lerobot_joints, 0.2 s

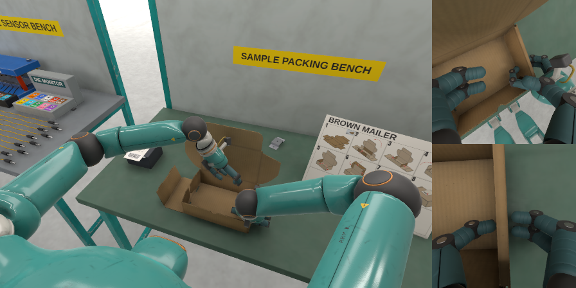R joints 98 47 -111 111 -130 56 14, 479 -127 23, 42 -1 -91, 0 -100 0, 20, tips 0 -20 129, 12 18 131, -12 18 130. L joints 80 36 -60 89 -100 70 -52, 517 -35 145, 12 -43 -89, -47 -82 33, 49, tips 0 34 131, 12 -32 131, -12 -33 131. Torso joints 472. Base. Camera 14 -173 752, 71 26 -65, 34 -94 -1
{"right_j1.pos": 97.7, "right_j2.pos": 47.1, "right_j3.pos": -111.1, "right_j4.pos": 111.5, "right_j5.pos": -129.9, "right_j6.pos": 56.0, "right_j7.pos": 14.4, "right_grip.pos": 16, "right_thumb_x.pos": 0.0, "right_thumb_y.pos": -19.6, "right_thumb_z.pos": 129.2, "right_index_x.pos": 11.5, "right_index_y.pos": 17.8, "right_index_z.pos": 130.7, "right_middle_x.pos": -11.5, "right_middle_y.pos": 17.7, "right_middle_z.pos": 130.1, "left_j1.pos": 80.2, "left_j2.pos": 35.9, "left_j3.pos": -59.7, "left_j4.pos": 88.6, "left_j5.pos": -99.6, "left_j6.pos": 70.2, "left_j7.pos": -51.6, "left_grip.pos": 39, "left_thumb_x.pos": 0.0, "left_thumb_y.pos": 33.5, "left_thumb_z.pos": 130.8, "left_index_x.pos": 11.5, "left_index_y.pos": -32.0, "left_index_z.pos": 130.9, "left_middle_x.pos": -11.5, "left_middle_y.pos": -33.0, "left_middle_z.pos": 130.6, "t1.pos": 472.5, "forward.pos": 0.0, "left.pos": 0.0, "turn_left.pos": 0.0}

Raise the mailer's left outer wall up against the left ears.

{"right_j1.pos": 99.3, "right_j2.pos": 48.3, "right_j3.pos": -110.5, "right_j4.pos": 112.1, "right_j5.pos": -127.1, "right_j6.pos": 55.9, "right_j7.pos": 12.6, "right_grip.pos": 16, "right_thumb_x.pos": 0.0, "right_thumb_y.pos": -19.5, "right_thumb_z.pos": 129.2, "right_index_x.pos": 11.5, "right_index_y.pos": 17.7, "right_index_z.pos": 130.4, "right_middle_x.pos": -11.5, "right_middle_y.pos": 17.9, "right_middle_z.pos": 130.0, "left_j1.pos": 77.3, "left_j2.pos": 42.0, "left_j3.pos": -59.1, "left_j4.pos": 92.2, "left_j5.pos": -97.9, "left_j6.pos": 71.8, "left_j7.pos": -49.3, "left_grip.pos": 38, "left_thumb_x.pos": 0.0, "left_thumb_y.pos": 33.5, "left_thumb_z.pos": 129.6, "left_index_x.pos": 11.5, "left_index_y.pos": -32.6, "left_index_z.pos": 130.8, "left_middle_x.pos": -11.5, "left_middle_y.pos": -31.9, "left_middle_z.pos": 130.7, "t1.pos": 472.6, "forward.pos": 0.0, "left.pos": 0.0, "turn_left.pos": 0.0}
